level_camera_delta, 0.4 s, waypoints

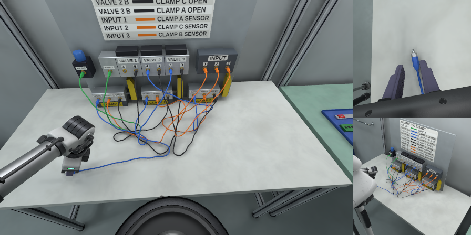R -383 552 249, -48 87 -11, -24 0 97, 29. Base. Head -4 48. Camera 602, 0 74 67, 100 0 0

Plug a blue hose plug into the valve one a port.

R482533502 B500500500
